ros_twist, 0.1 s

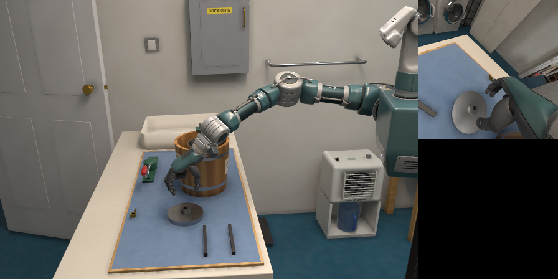R 706 123 111, 2 -4 -100, 94 34 0, 57, tips 15 11 125, 24 82 125, 6 83 125, -10 40 66, -21 39 60. Base. Camera 364 1187 729, 22 -90 -37, -97 -22 -3

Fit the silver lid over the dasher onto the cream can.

twist: {linear: {x: -0.003, y: 0.004, z: -0.076}, angular: {x: 0.11, y: 0.03, z: -0.18}}
gripper: {position: 0.057}
thumb: {thumb_x: 0.000, thumb_y: 0.000, thumb_z: 0.000}
index: {index_x: 0.000, index_y: 0.000, index_z: 0.000}
middle: {middle_x: 0.000, middle_y: 0.000, middle_z: 0.000}
ring: {ring_x: 0.000, ring_y: 0.000, ring_z: 0.000}
little: {little_x: 0.000, little_y: 0.000, little_z: 0.000}
cmd_vel: {linear: {x: 0.000, y: 0.000}, angular: {z: 0.00}}
